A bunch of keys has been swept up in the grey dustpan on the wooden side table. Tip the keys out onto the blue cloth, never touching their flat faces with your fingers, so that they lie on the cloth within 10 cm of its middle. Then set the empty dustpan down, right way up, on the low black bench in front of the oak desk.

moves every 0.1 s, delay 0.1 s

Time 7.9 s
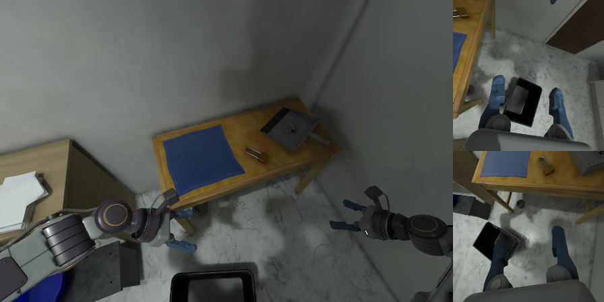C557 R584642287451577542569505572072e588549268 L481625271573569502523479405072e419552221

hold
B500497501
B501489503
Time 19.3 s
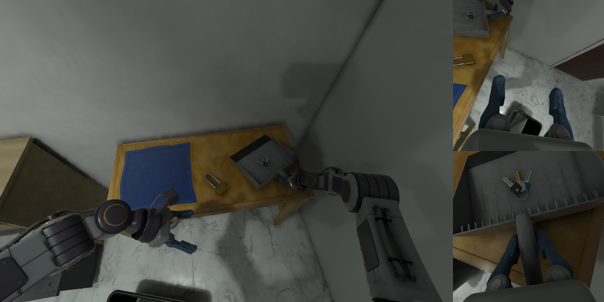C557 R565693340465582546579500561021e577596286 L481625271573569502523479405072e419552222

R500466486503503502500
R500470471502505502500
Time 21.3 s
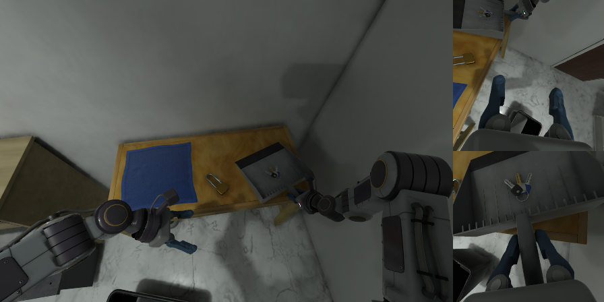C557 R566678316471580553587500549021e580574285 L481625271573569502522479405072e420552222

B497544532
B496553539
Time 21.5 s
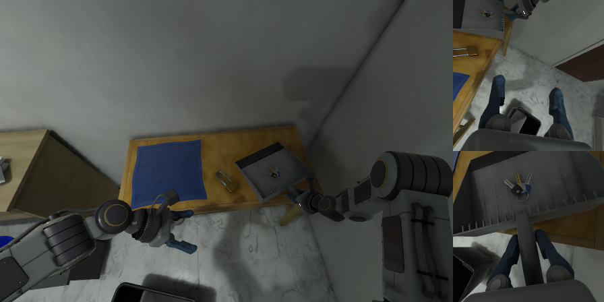C557 R566678316471580553587500549021e582574285 L481625271573569502523479405072e421552224

B495559544
B494561546
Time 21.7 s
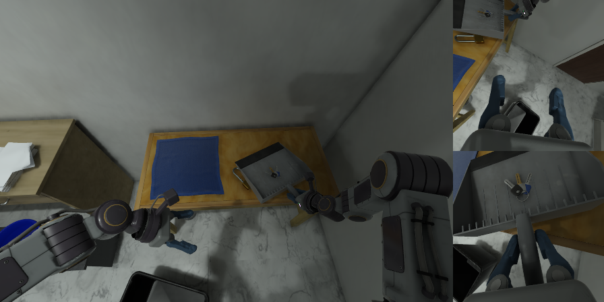C557 R566678316471580553587500549021e583574285 L481625271573569502523479405072e422552224

B494561545
B495557543
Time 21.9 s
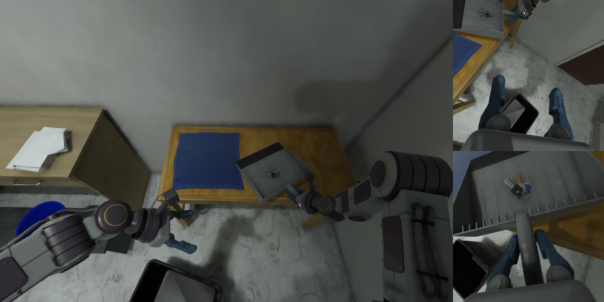C557 R565678315471580553587500549021e584574285 L481625271573569502523479405072e423552225

B496551538
B497542531
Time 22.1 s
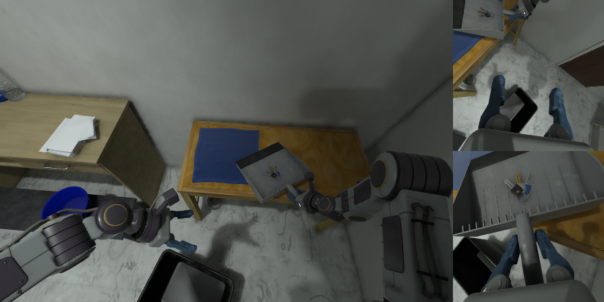C557 R565678315471580553587500549021e583574285 L481625271573569502523479405072e422552224

B498530523
B499517513
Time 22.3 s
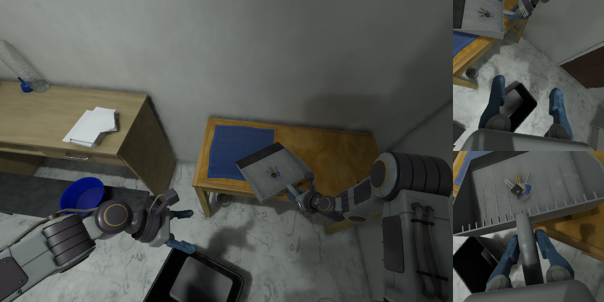C557 R565678315471580553587500549021e582574285 L481625271572569502523479405072e421552223

R504498501
hold
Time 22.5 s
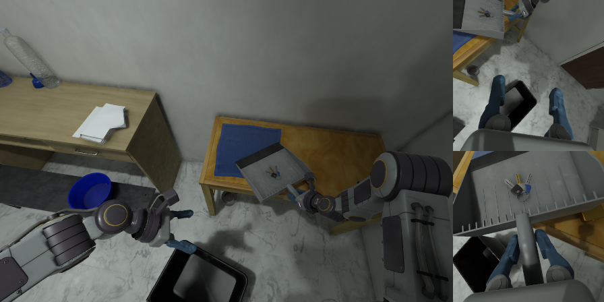C557 R565678315471580553587500549021e579574285 L481625271573569502523479405072e420552222

hold
hold
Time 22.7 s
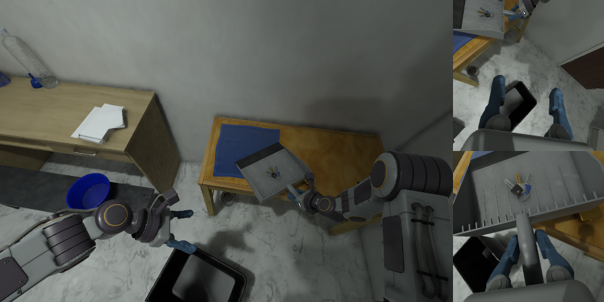C557 R566678315471580553587500549021e578574285 L481625271573569502522479405072e419552221

hold
hold
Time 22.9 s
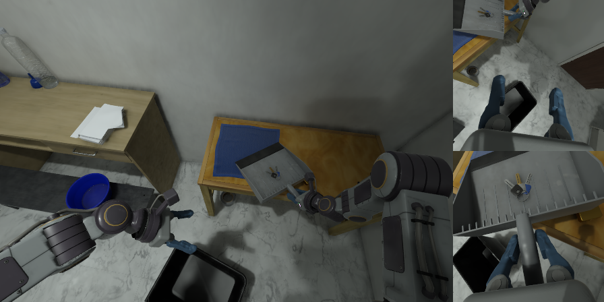C557 R565678315471580553587500549021e579574285 L481625271573569502523479405072e419552222

hold
R498499499498500499500
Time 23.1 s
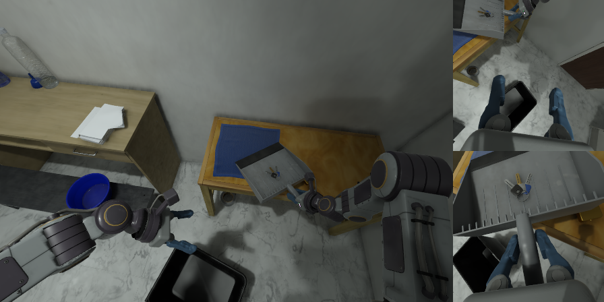C557 R566678315471580553587500549021e579574285 L481625271573569502523479405072e419552222

R496498499494500497500
R493495499491500495500
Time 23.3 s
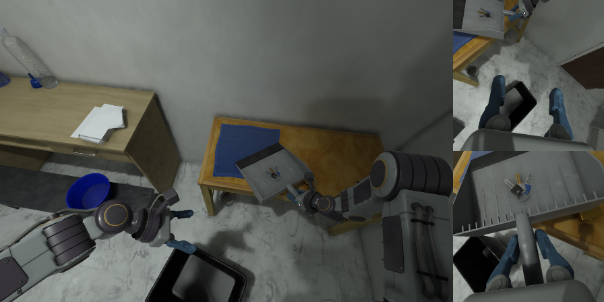C557 R565678315472581551587500549021e578574285 L481625271573569502523479405072e419552222

R492493500489500494500
R492489502488500494500
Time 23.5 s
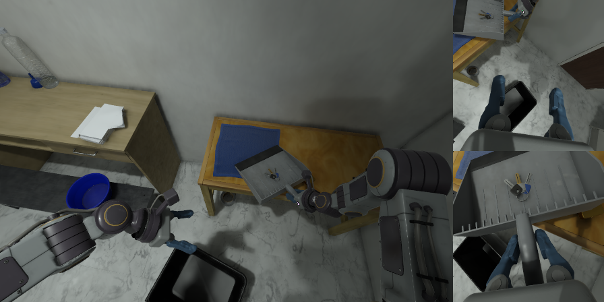C557 R564677315475585546587500549021e575571285 L481625271573569502523479405072e419552222

R493486506488499494500
R494482510490499494500
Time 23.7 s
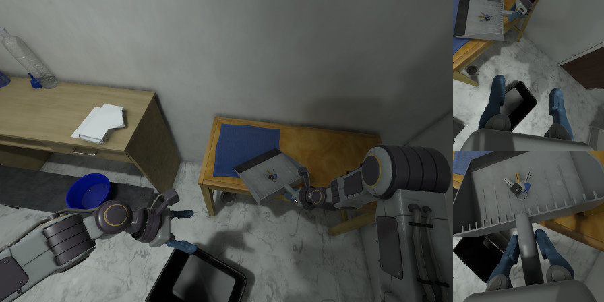C557 R563676315478590538587500549021e571568284 L481625271573569502523479405072e419552222

R494479512491500494500
R494478512491500495500
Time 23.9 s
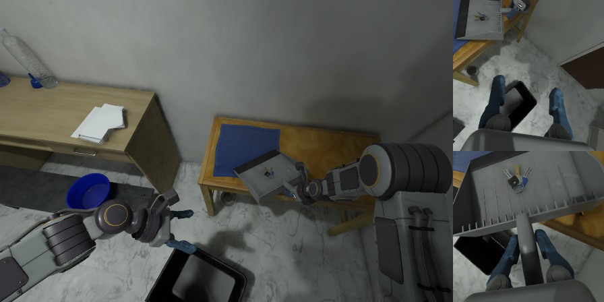C557 R562673316482593532587500549021e567564283 L481625271573569502523479405072e419552222

R493478513491500495500
R493478513491500495500
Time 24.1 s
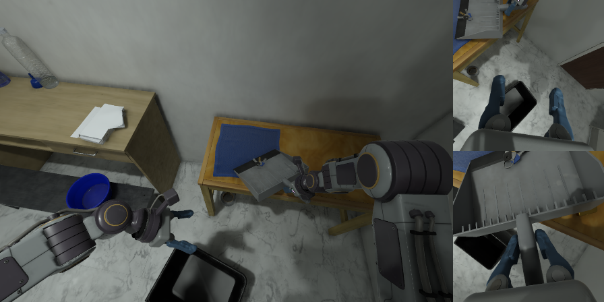C557 R561669318485596526587500549021e564561282 L481625271573569502523479405072e419552222

R493478513492500495500
R493478513492500495500
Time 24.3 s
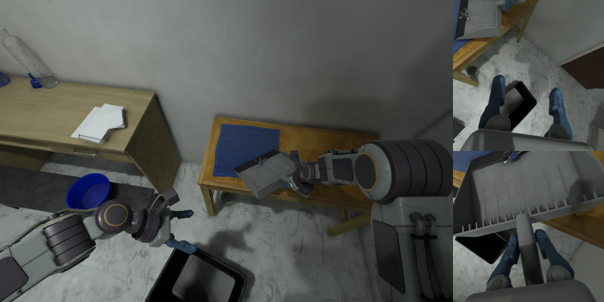C557 R559665321490598518587500549021e560558280 L481625271573569502523479405072e419552222

R493478513491500496500
R494478514491500495500
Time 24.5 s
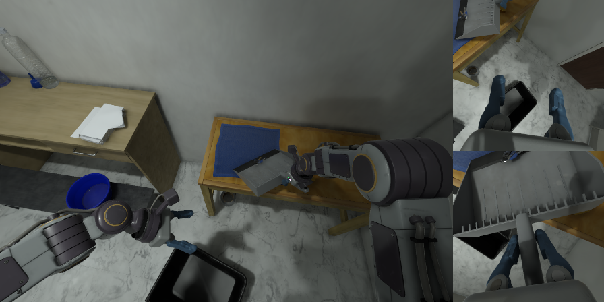C557 R558662322492599514587500549021e559558280 L481625271573569502523479405072e419552222

R494479513492500495500
R494481512493500496500
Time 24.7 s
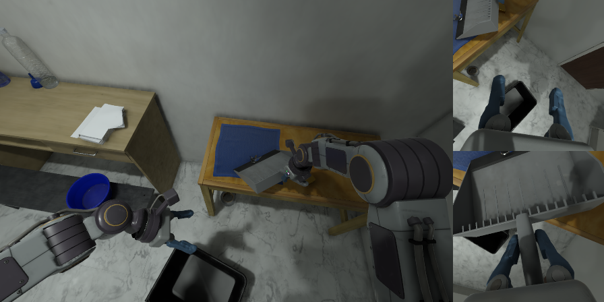C557 R557658325496600507587500549021e558557279 L481625271573569502523479405072e419552222

R495485509494500497500
R497490506
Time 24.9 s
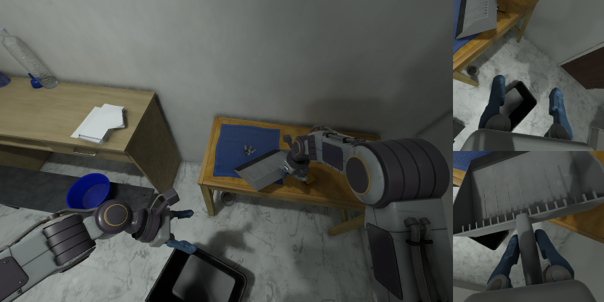C557 R556655327499600502587500549021e556557279 L481625271573569502523479405072e419552222

hold
hold
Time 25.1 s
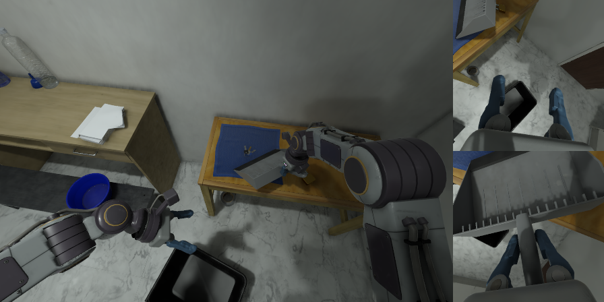C557 R556654327500600500587500549021e556558279 L481625271573569502523479405072e419552222

hold
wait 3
R500500501
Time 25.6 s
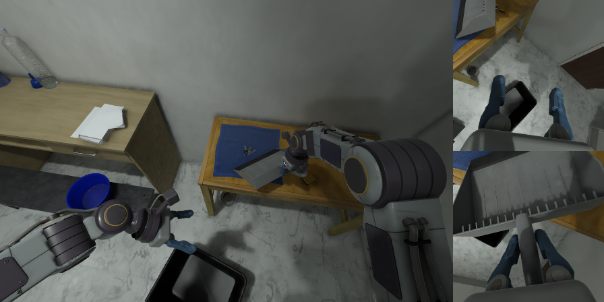C557 R556654328500600500587500549021e556557279 L481625271573569502523479405072e419552222

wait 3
R497501493504502501500e506493497
R492502486508504503500e508486493
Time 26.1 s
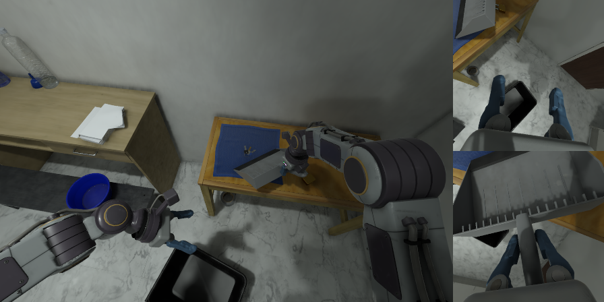C557 R556654328500600500587500549021e556558279 L481625271573569502523479405072e419552222

R486504476512506504500e507481489
R482507469514507505500
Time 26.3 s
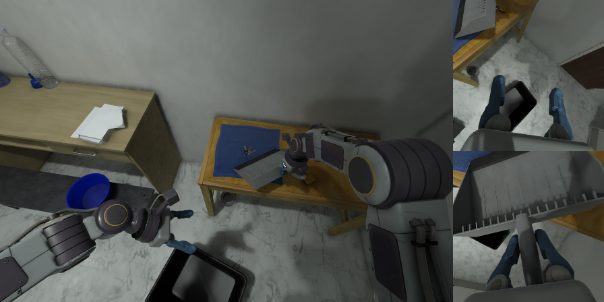C557 R554655325498600506589499546021e558554277 L481625271573569502522479405072e419552222

R481513465515508506500
R480518463516508506500
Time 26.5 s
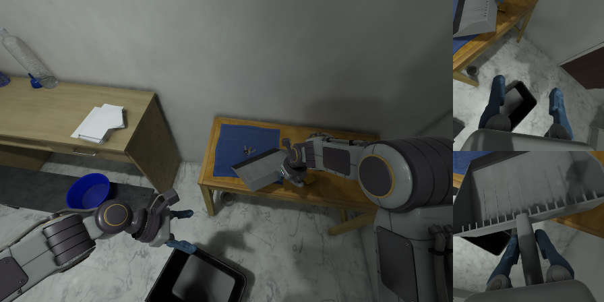C557 R552656321496599513590498543021e558552276 L481625271573569502522479405072e419552222

R481524463516509506500
R480528462516509507500e514519514
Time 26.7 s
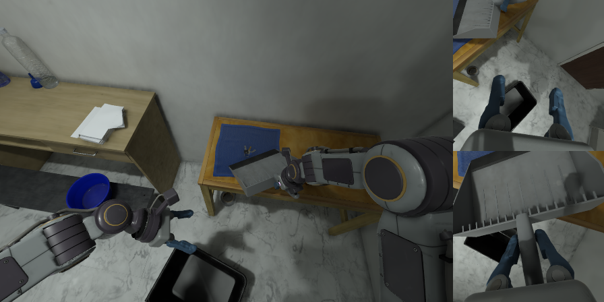C557 R549659315494597523592497538021e557550275 L481625271573569502522479405072e419552222

R480531462516509507500e550542526
R479529463516508507500e580574530
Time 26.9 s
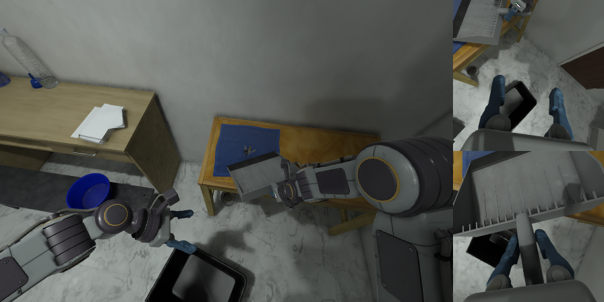C557 R545665307491593535595497531021e562556279 L481625271573569502522479405072e419552222

R482523470515506506500e584595522
R486516477514505505500e569606508
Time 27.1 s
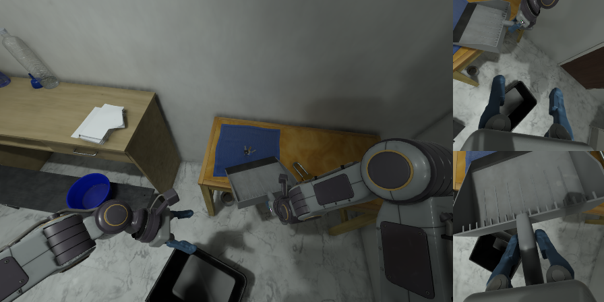C557 R542670301490591541596498527021e569563282 L481625271573569502522479405072e419552222

R489513483513505504500e552608492 Le499500501
R492513485512506503500e537604479
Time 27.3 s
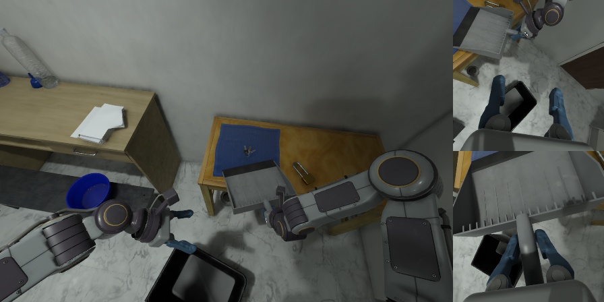C557 R539673296489587548597499524021e581580285 L481625271573569502523479405072e419552221

R494514485511506503500e522592470
R496513487509505502500e511570471
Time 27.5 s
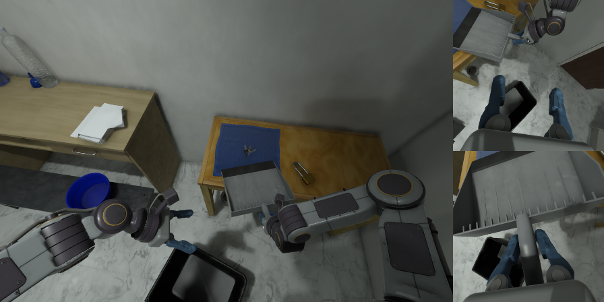C557 R537675293488583554598500521021e588598283 L481625271573569502523479405072e419552221

Re504541480
R498503496503502501500
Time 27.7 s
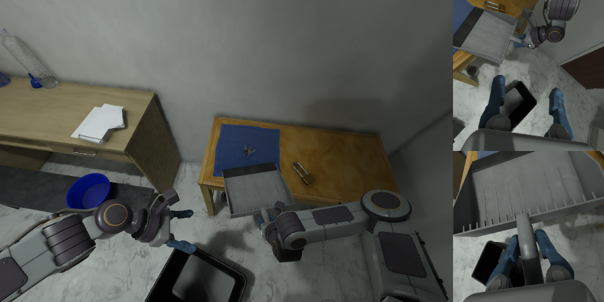C557 R536678290489579560598500518021e592615276 L481625271573569502522479405072e419552222

hold
hold
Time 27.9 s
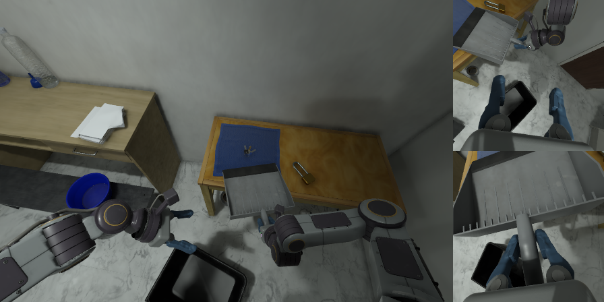C557 R536679290490579561599500517021e592616276 L481625271573569502523479405072e419552222

hold
hold
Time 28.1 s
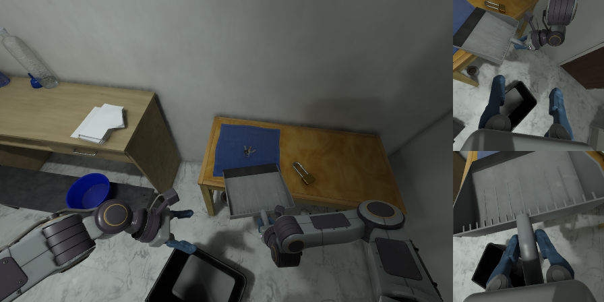C557 R536679289490579561599500516021e591617275 L481625271573569502523479405072e419552222

B500501500
B501504500
B502508499
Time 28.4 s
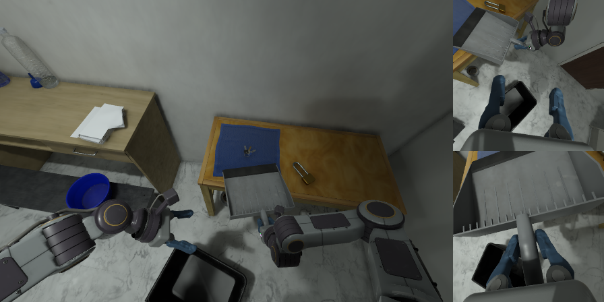C557 R536679289490579561599500516021e591617275 L481625271573569502523479405072e419552221

B503511499
B504514499
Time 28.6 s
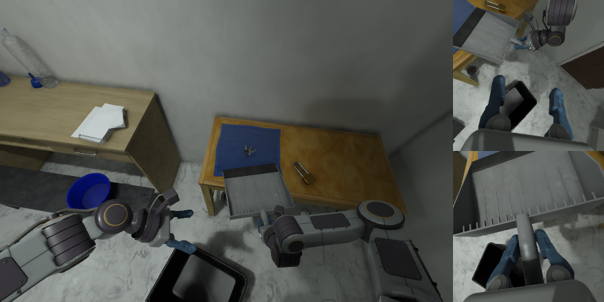C557 R536679289490579561599500516021e591617275 L481625271573569502523479405072e419552222

B505518498
B506521498
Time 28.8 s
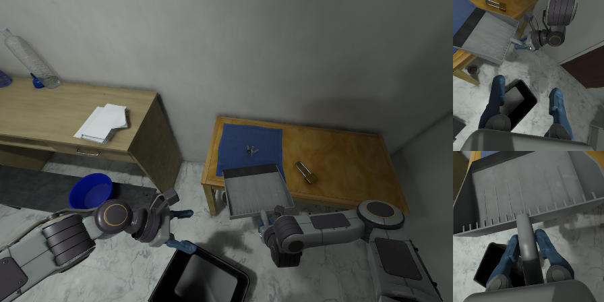C557 R536679289489579561599500516021e591617275 L481625271573569502523479405072e419552222

B506525498
B507528498
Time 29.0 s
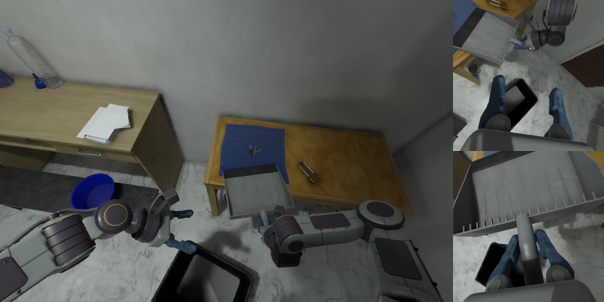C557 R536679289489579561599500516021e591617275 L481625271573569502523479405072e419552222

B508530497
B509533497
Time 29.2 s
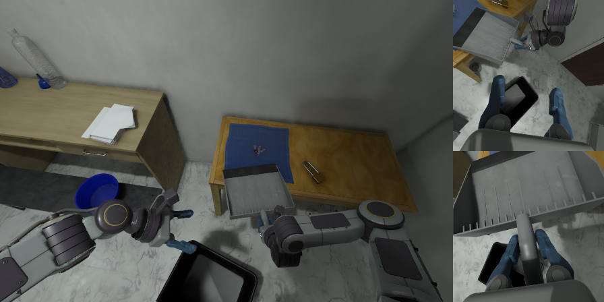C557 R536679289489579561599500516021e590617275 L481625271573569502523479405072e417552222

B510537497
B510540497
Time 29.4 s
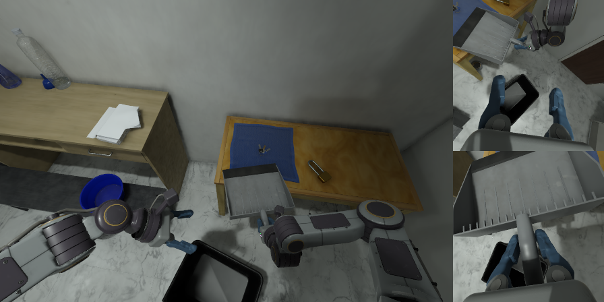C557 R536679289490579561599500516021e591617275 L481625271573569502523479405072e419552221

B511542496
B512545496
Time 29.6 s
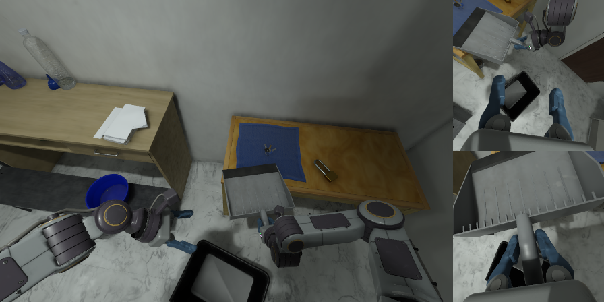C557 R536679289489579561599500516021e591617275 L481625271573569502523479405072e419552221

B513547496
B513550496
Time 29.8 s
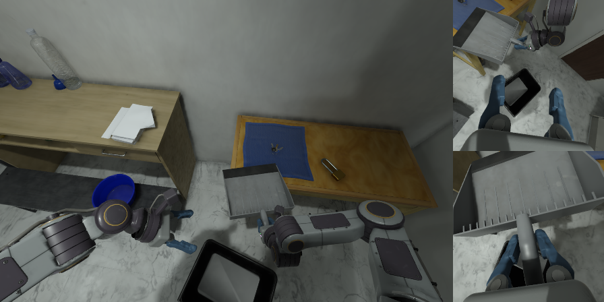C557 R536679289490579561599500516021e591617275 L481625271573569502523479405072e419552222

B514552495
B515555495
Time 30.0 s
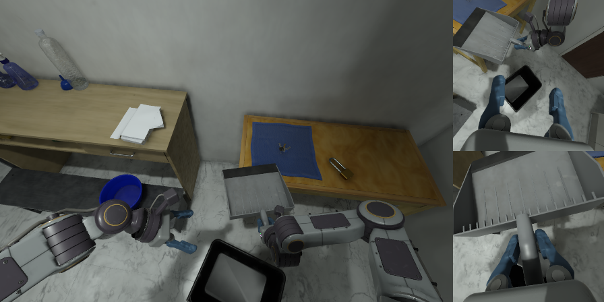C557 R536679289489579561599500516021e588617275 L481625271573569502523479405072e416552222

B515557495
B515559495
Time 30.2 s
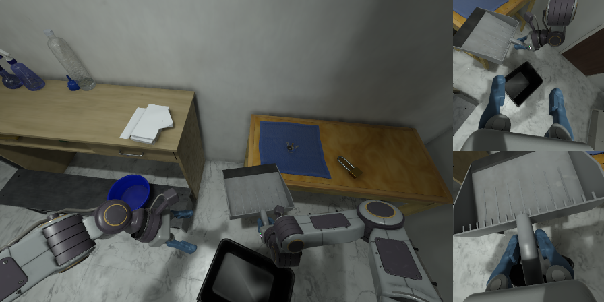C557 R536679289490579561599500516021e591617276 L481625271573569502523479405072e419552222

R500500500 B516561495
B517563495
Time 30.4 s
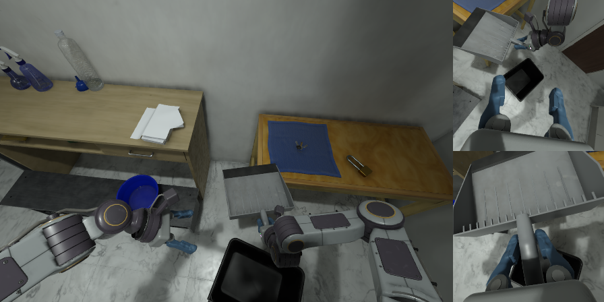C557 R536679289489579561599500516021e591617275 L481625271573569502523479405072e419552222

B517564495
B517566494
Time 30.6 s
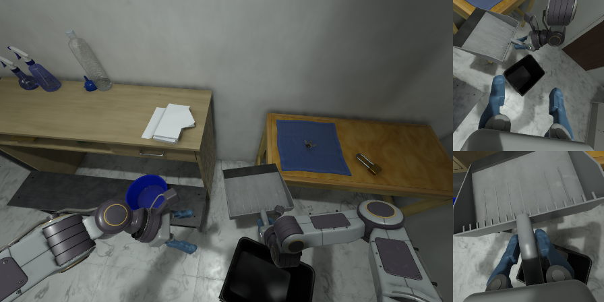C557 R536679289490579561599500517021e591616276 L481625271573569502523479405072e419552222

B518567494
B519569494
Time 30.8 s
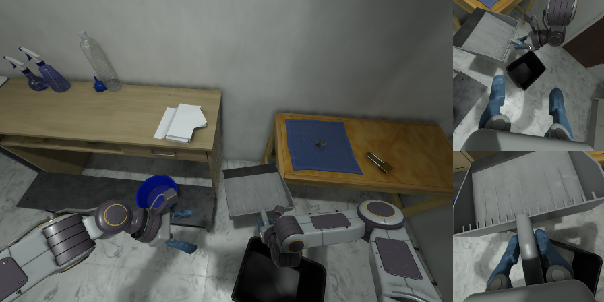C557 R536679289490579561599500517021e591616275 L481625271573569502523479405072e419552221

R499499501502500500500 B519570494
R499499501 B519571494
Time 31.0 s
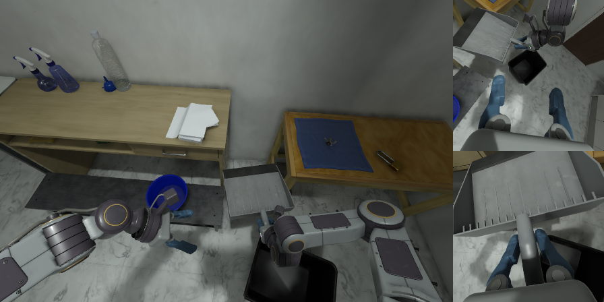C557 R536679289490579561599500516021e591616276 L481625271573569502523479405072e419552222

B519571494
B519572494
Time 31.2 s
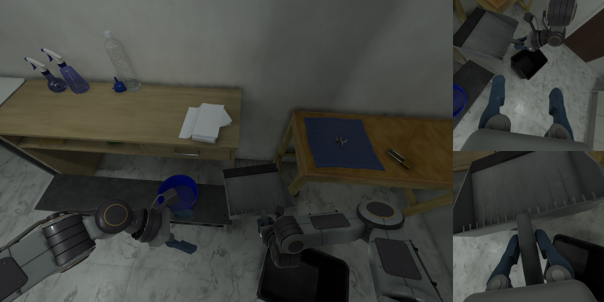C557 R536679289490578561599500516021e591617275 L481625271573569502523479405072e419552222

B519573494
B519573493
